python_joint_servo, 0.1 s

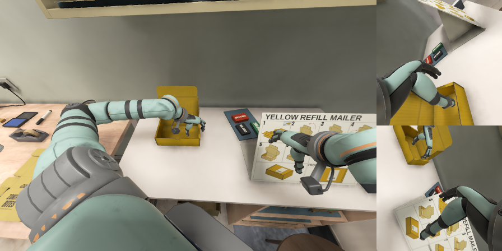R joints 77 51 -55 133 91 -102 72, 394 -56 251, 21 -18 -96, 65 76 0, 81, tips 13 -10 103, 18 89 104, 3 89 105. L joints 23 78 -28 127 79 -59 36, 412 261 121, 4 -3 -100, -84 54 -5, 63, tips 13 -1 104, 18 -77 105, 4 -77 105. Torso joints 309. Base. Head 36 44. Camera 91 49 578, 54 42 -73, 59 -81 -4
right.servo_j([1.349, 0.884, -0.958, 2.323, 1.580, -1.787, 1.262])
right.gripper.move(0.081)
right.move_thumb(0.013, -0.010, 0.103)
right.move_index(0.018, 0.089, 0.104)
right.move_middle(0.003, 0.089, 0.105)
left.servo_j([0.395, 1.360, -0.494, 2.215, 1.370, -1.022, 0.625])
left.gripper.move(0.063)
left.move_thumb(0.013, -0.001, 0.104)
left.move_index(0.018, -0.077, 0.105)
left.move_middle(0.004, -0.077, 0.105)
torso.move(0.309)
base.move(0.000, 0.000, 0.000)
head.move(0.628, 0.769)

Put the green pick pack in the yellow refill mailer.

right.servo_j([1.349, 0.885, -0.958, 2.326, 1.580, -1.788, 1.263])
right.gripper.move(0.080)
right.move_thumb(0.012, -0.010, 0.103)
right.move_middle(0.004, 0.090, 0.105)
left.servo_j([0.394, 1.361, -0.493, 2.218, 1.369, -1.023, 0.628])
left.gripper.move(0.062)
left.move_thumb(0.013, -0.002, 0.104)
base.move(0.000, -0.001, -0.008)
